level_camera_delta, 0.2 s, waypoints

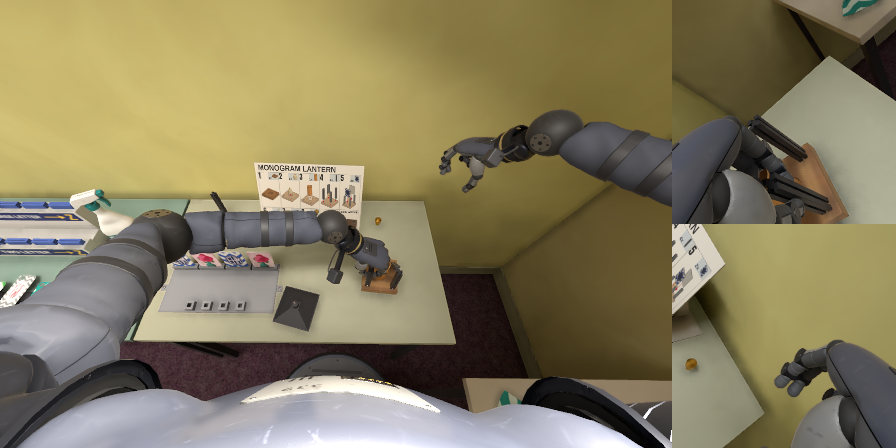R 299 466 444, 0 100 0, -47 0 88, 55, tips 15 12 124, 24 82 126, 7 82 125, -10 40 66, -21 39 59. L 94 653 269, 1 100 0, -99 1 11, 5, tips 15 -32 124, 16 -59 125, 7 -46 62, -10 -42 56, -22 -42 51. Base. Camera 756, 0 83 55, 100 0 0

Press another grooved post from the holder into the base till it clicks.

R500500500500500500501t500500500i500500500m500500500r500500500l499500499 L499498500500500500504t500503500i500496500m500500500r500500500l501501501 B500500500
